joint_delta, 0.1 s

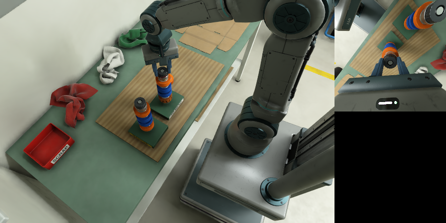R joints -2 1 -8 120 0 58 42, 422 -39 1063, 0 0 -100, 75 66 0, 37. Torso joints 509. Base. Camera 142 404 1693, 26 -42 -87, -89 -44 -6

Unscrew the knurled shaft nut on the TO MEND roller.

R507503507496500500178490 B500500500
